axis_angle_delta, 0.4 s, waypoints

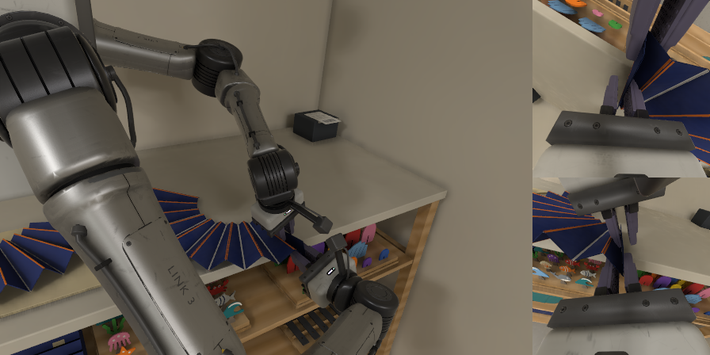R 420 -209 846, -10 100 0, 92 9 38, 12. L 414 -148 870, 36 21 -91, -91 -13 -39, 14. Base. Camera 19 -650 1315, 50 73 -46, 84 -54 7

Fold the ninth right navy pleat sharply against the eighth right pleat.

right position: -0.6 0.2 -0.1; rotation: 0.17 0.15 -0.97 2.4; gripper: 0.5
left position: -0.4 0.2 0.1; rotation: -0.61 -0.04 -0.79 1.1; gripper: 1.3
